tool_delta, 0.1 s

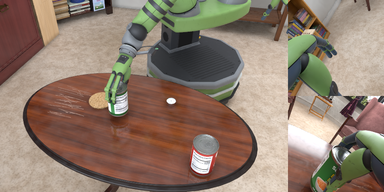R -93 637 760, -15 94 -31, -41 -34 -85, 79, tips 15 -6 145, 24 88 143, 6 89 144. L 552 496 1063, 0 100 0, -49 0 87, 118, tips 15 27 141, 23 -110 144, 6 -110 144. Camera 1197, 0 64 77, 100 0 0

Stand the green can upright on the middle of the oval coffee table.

R544492495499503495485t502533504i497472495m500485497 L500500500500500500500
